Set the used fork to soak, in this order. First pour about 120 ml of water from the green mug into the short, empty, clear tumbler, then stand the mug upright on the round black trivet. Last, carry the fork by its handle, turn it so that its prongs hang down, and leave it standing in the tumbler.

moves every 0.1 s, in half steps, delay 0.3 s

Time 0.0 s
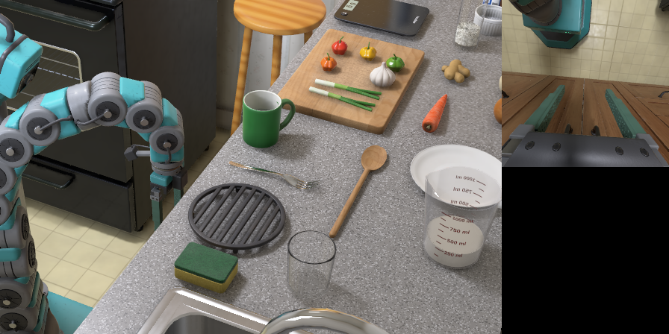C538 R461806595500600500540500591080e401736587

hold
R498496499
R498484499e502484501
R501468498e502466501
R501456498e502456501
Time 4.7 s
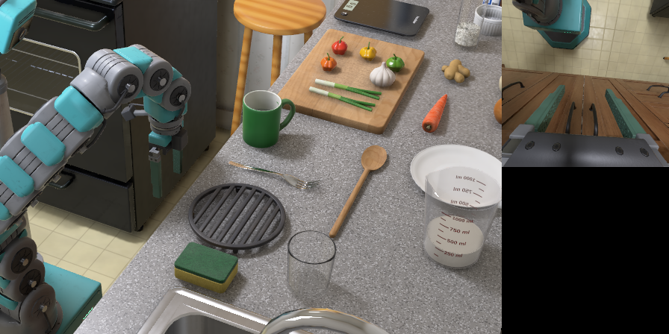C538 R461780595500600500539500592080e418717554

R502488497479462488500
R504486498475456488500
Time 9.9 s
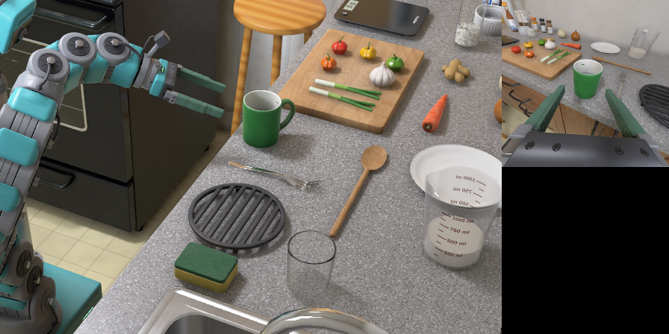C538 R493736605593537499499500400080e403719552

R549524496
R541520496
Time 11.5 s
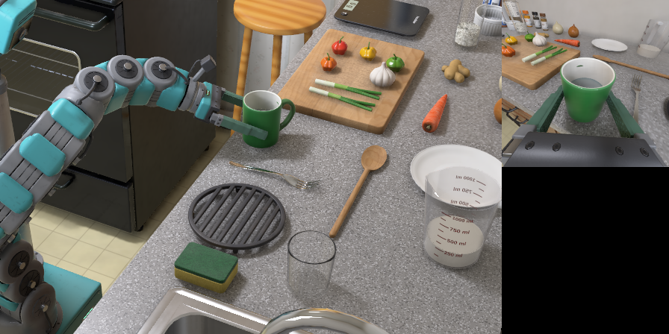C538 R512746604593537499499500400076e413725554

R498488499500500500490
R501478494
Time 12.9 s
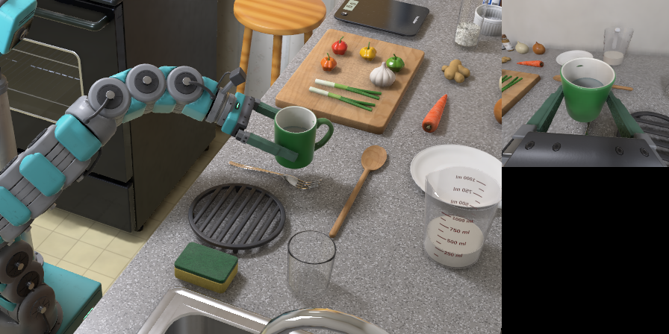C538 R530732566592535484478513403076e418725542

R536490396509516496500
R533492404509514496500
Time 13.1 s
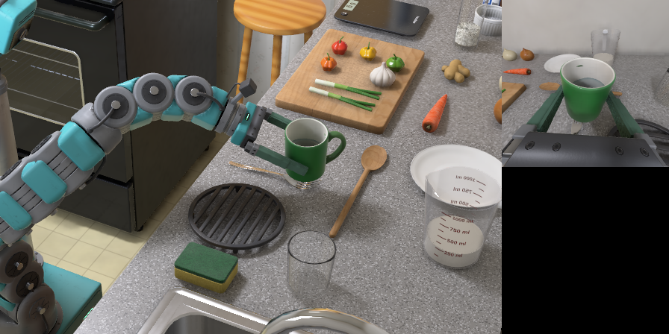C538 R534732554591536479472517405076e421727540

R527492414507514495500
R521492436505512496500
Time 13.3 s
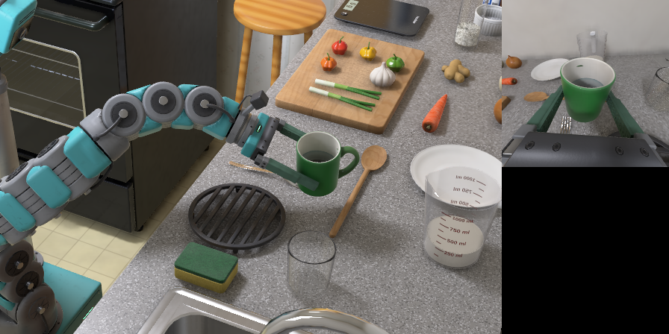C538 R539731543590536475467520408076e423727538

R513494454504508498500
R507496476
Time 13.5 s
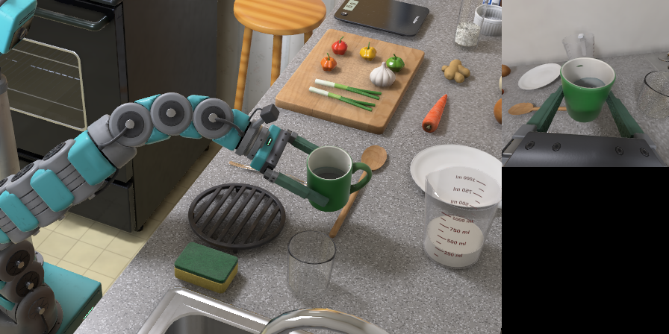C538 R542731536589537473463523410076e424728537

R499494490501502498500
hold
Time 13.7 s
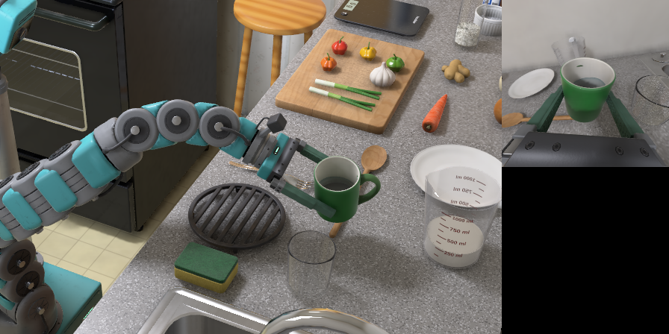C538 R545731528588537470460526412076e427728537

hold
hold
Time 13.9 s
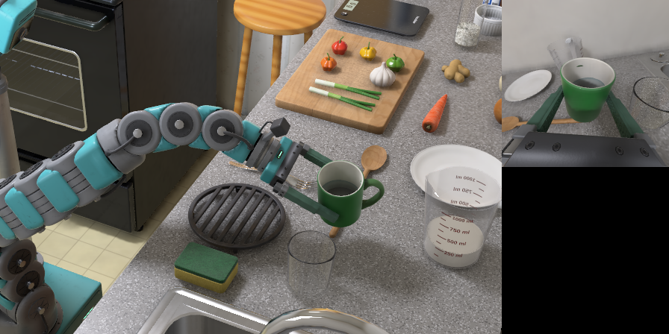C538 R545731527588537470459526412076e428728537

hold
hold
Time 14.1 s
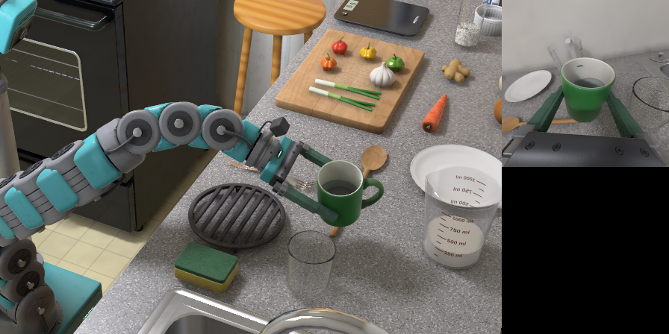C538 R545731527588537470459526413076e428728537

R496494500
hold
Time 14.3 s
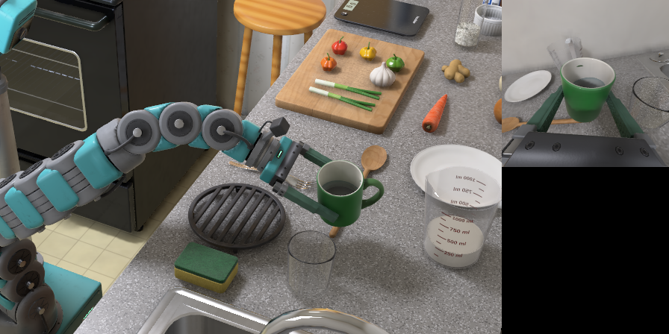C538 R545731527588537470459526413076e428728537

hold
hold
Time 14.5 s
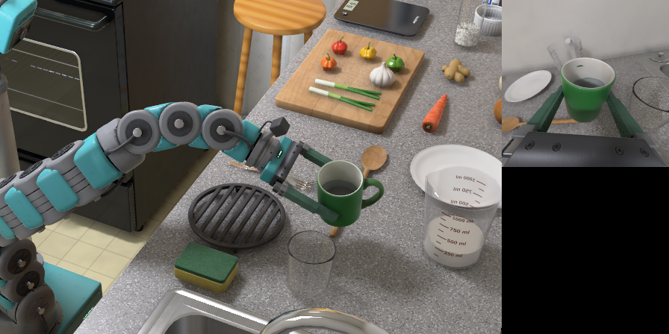C538 R545731527588537470459526413076e427728537

R496496495502500497500
R495494493507500495500
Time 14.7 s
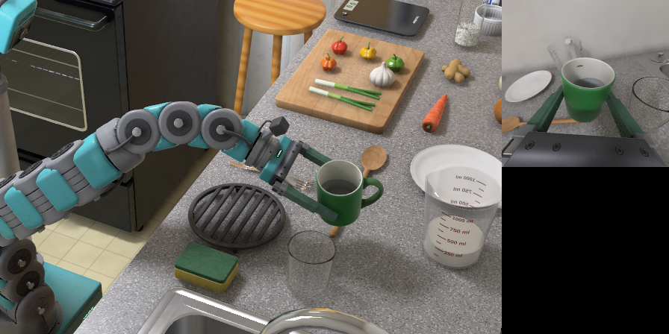C538 R545731527588537470459526413076e427728537

R494492487517500491500e495512476
R493492484521500487500e493518468
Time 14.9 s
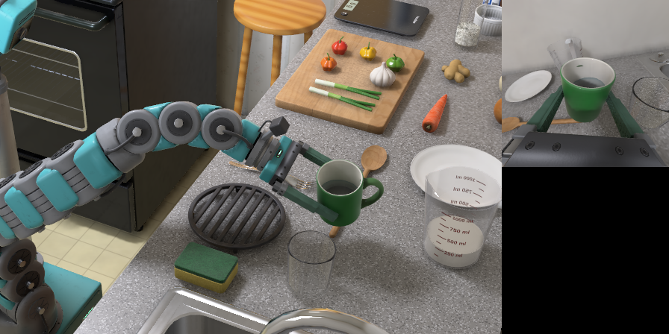C538 R545731527588536470459527413076e427728537

R491490481527500486500e487518462
R489488480531500483500
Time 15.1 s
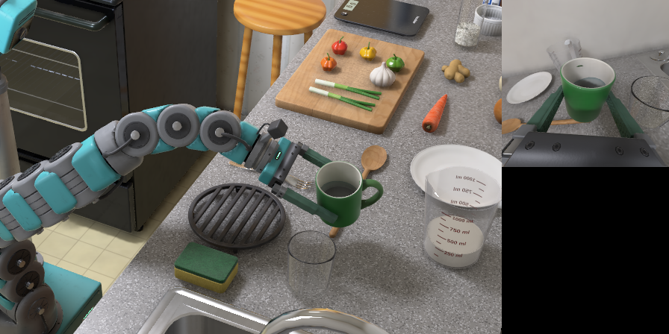C538 R544730526589536472460533415076e427729534

R487484479532500484500
R489484480532500484500
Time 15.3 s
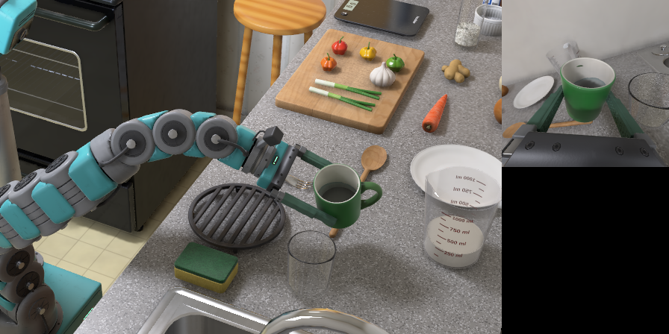C538 R544730524591534475462543418076e425731530

R490482485532500484500
R492480486532500484500
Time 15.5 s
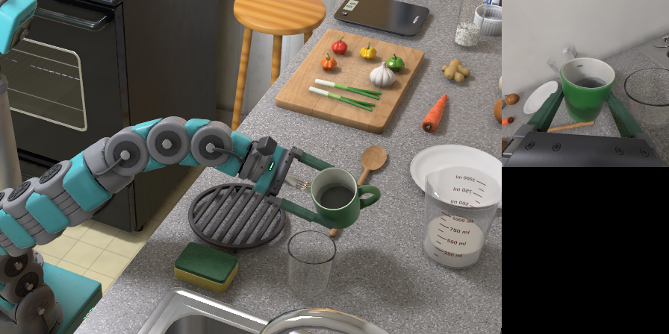C538 R543728521593531479465556425076e423733526

R493478489530500485500
R492480490526500487500
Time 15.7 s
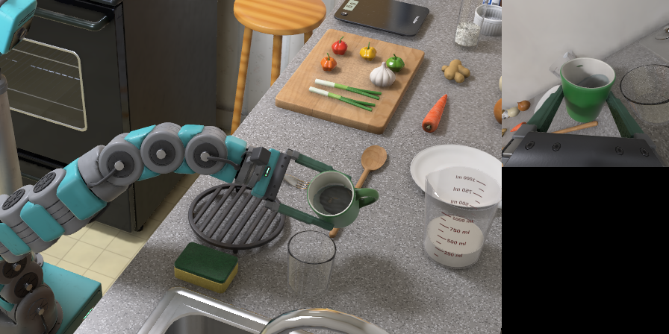C538 R542727520594529482467564430076e422734524

R493484491520500489500
R495488493518500490500
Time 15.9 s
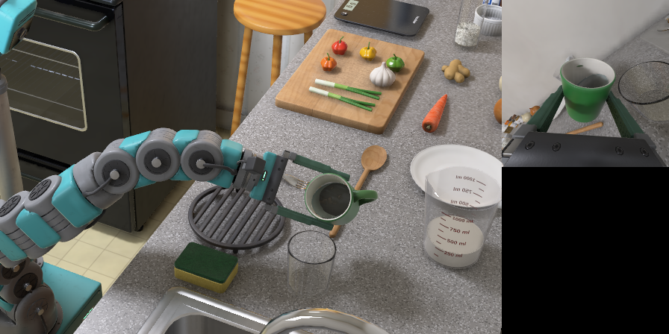C538 R541725518596525486472576441076e420736520

R496490495515500490500e499516486
R495490497514500492500
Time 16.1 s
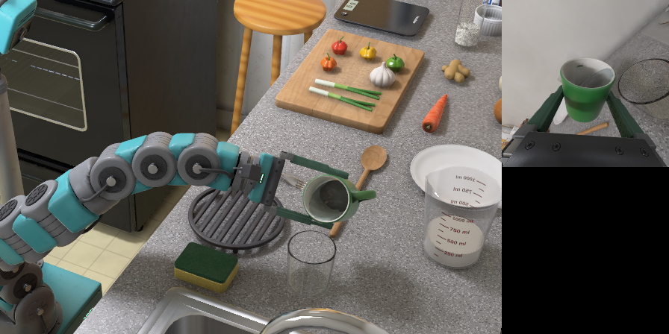C538 R541723518597523488474580446076e420736519

R497492498516500493500
R495490497514500492500
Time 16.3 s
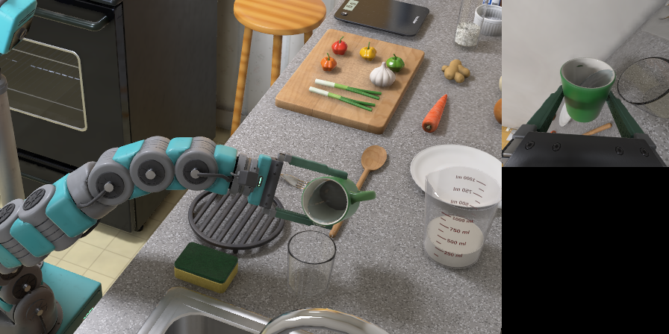C538 R540722517598519489478585453076e419738517

R495492497514500492500
R495492497514500492500
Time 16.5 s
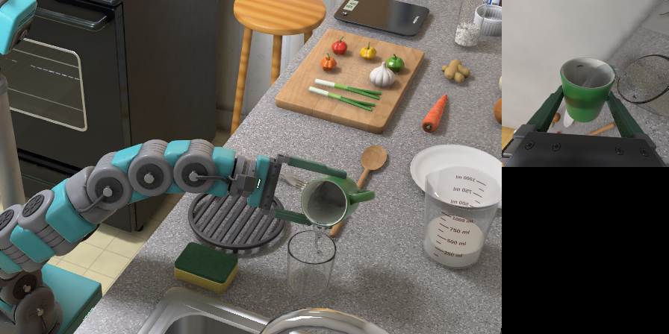C538 R540722516598518490480588458076e419739516

R496492495514500492500
R496492495514500492500
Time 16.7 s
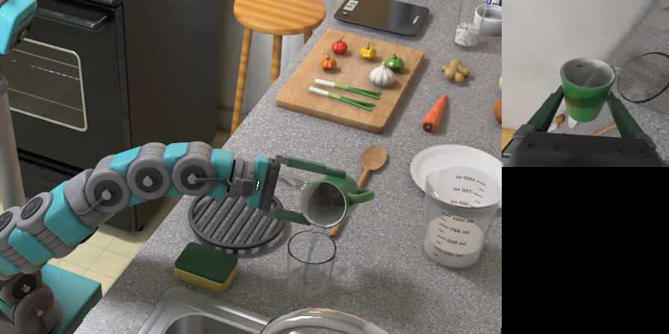C538 R540721516598515491482591463076e418740515

R495492497514500492500
R495494497514498492500
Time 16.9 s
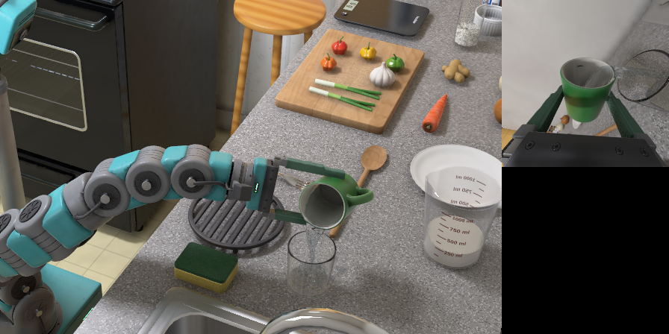C538 R540721515599513492485593468076e417741514

R497496498513498494500
R498496496510500494500e492496502
